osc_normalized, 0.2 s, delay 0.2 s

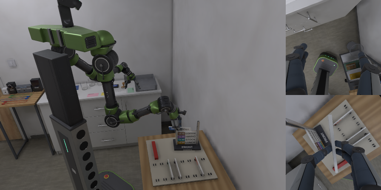R 335 -552 1049, 12 -30 -95, -97 -23 -5, 3, tips 0 -10 145, 12 10 147, -12 10 146. L 714 221 972, 7 -1 -100, 39 -92 3, 126, tips 0 75 145, 12 -74 147, -12 -74 147. Base. Camera -591 -1088 1870, 65 59 -47, 64 -76 -6

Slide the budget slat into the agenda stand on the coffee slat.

[0.188, 0.014, -0.001, 0.038, 0.122, 0.170, 1.00, 0.000, 0.000, 0.000, 0.000, 0.000, 0.000, 0.000, 0.000, 0.000, 0.001, -0.003, 0.000, 0.000, 0.000, 0.000, -1.00, 0.000, 0.000, 0.000, 0.000, 0.000, 0.000, 0.000, 0.000, 0.000, 0.000, 0.000, 0.000]
